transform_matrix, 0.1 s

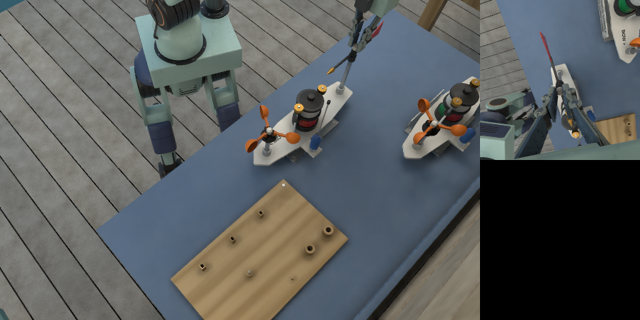R 257 423 258, 0 0 -100, 91 41 0, 13. Base. Camera 867 -96 1004, -45 15 -88, 31 95 0
matrix: -0.415 0.910 -0.001 0.257 0.910 0.415 0.002 0.423 0.002 0.000 -1.000 0.258; gripper: 0.013
base: 0.000 0.000 0.000

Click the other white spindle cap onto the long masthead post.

matrix: -0.415 0.910 -0.001 0.257 0.910 0.415 0.002 0.423 0.002 0.000 -1.000 0.255; gripper: 0.000
